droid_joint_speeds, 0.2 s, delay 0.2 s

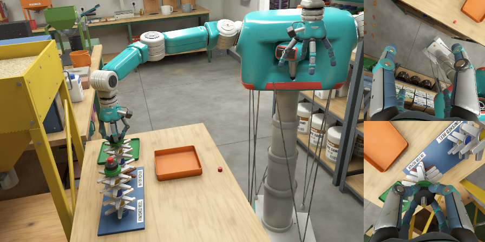R joints 58 78 -67 52 100 -80 54, 461 -651 1061, 1 1 -100, 36 -93 -1, 31, tips 0 -20 123, 20 0 122, 0 24 123, -25 0 123. L joints 111 24 -68 75 -70 101 -13, 419 -17 1305, 0 0 -100, 0 -100 0, 126, tips 0 73 123, 73 0 123, 0 -73 123, -73 0 123. Torso joints 593. Base. Camera 1358 -209 1597, -87 -19 -46, -17 98 -8

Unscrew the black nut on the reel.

[0.11, 0.05, -0.24, 0.01, 0.17, 0.08, -2.00, 0.87, 0.000, 0.000, 0.000, 0.000, 0.000, 0.000, 0.000, 0.000, 0.000, 0.000, 0.000, 0.000, 0.01, 0.00, 0.00, -0.02, 0.01, 0.01, -0.01, 0.00, 0.000, 0.000, 0.000, 0.000, 0.000, 0.000, 0.000, 0.000, 0.000, 0.000, 0.000, 0.000, -0.007, 0.000, 0.000, 0.00]
